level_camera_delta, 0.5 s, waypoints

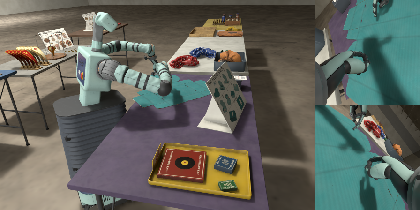R 42 659 1706, 4 100 7, 48 -8 87, 0, tips 27 66 80, 25 92 102, 4 34 54. L -65 636 1928, -35 93 6, -92 -36 15, 0, tips 27 -66 79, 24 -92 102, 5 -34 53. Base. Camera 698, -3 43 90, 100 6 0

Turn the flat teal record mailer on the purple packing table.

R542506583500508500500t500501499i500500500m500500500 L431501417501510507500t500500500i500500500m500500500 B500500500
